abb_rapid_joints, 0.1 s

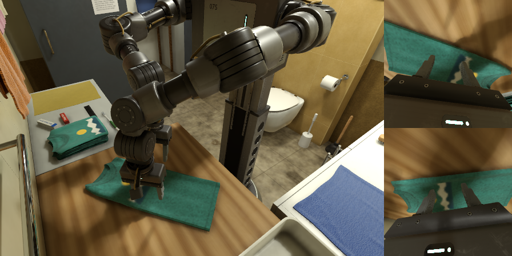R joints 84 -3 -104 81 -72 -10 139, 511 29 966, 11 6 -99, -57 82 -1, 62. L joints 92 5 -128 61 -58 23 5, 615 138 966, -6 -3 -100, 57 -82 -1, 62. Torso joints 874. Base. Camera 799 502 1513, -56 -56 -62, -71 70 0
T_ROB_R: MoveAbsJ [83.6,-3.0,-103.8,80.8,-71.7,-10.1,139.0], vmax, fine, tool0;
T_ROB_R: g_MoveTo 62.3;
T_ROB_L: MoveAbsJ [92.3,4.8,-127.6,60.9,-57.7,23.2,5.4], vmax, fine, tool0;
T_ROB_L: g_MoveTo 62.0;
Set_torso [873.5];
Set_base [0.0,0.0,0.0];

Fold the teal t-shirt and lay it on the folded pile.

T_ROB_R: MoveAbsJ [82.1,-5.8,-103.2,77.6,-72.6,-10.2,143.9], vmax, fine, tool0;
T_ROB_L: MoveAbsJ [89.6,0.2,-129.0,49.8,-58.8,29.3,-4.4], vmax, fine, tool0;
Set_base [0.2,0.0,0.0];
